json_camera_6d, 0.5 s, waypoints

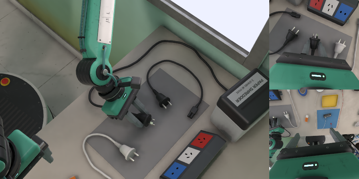R -197 167 572, -1 48 88, -59 71 -40, 110. L 19 81 924, 58 60 55, -45 80 -40, 29. Camera 886, 1 -48 -88
{"right": {"position": [-0.197, 0.167, 0.572], "rotation": [0.810, 0.519, -0.274, -0.586, 0.707, -0.395], "gripper": 0.110}, "left": {"position": [0.019, 0.081, 0.924], "rotation": [0.677, 0.013, -0.735, -0.451, 0.797, -0.401], "gripper": 0.029}}

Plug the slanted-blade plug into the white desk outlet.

{"right": {"position": [-0.197, 0.168, 0.572], "rotation": [0.810, 0.518, -0.274, -0.586, 0.708, -0.394], "gripper": 0.110}, "left": {"position": [0.072, 0.101, 0.879], "rotation": [0.615, 0.411, -0.673, -0.677, 0.713, -0.184], "gripper": 0.000}}
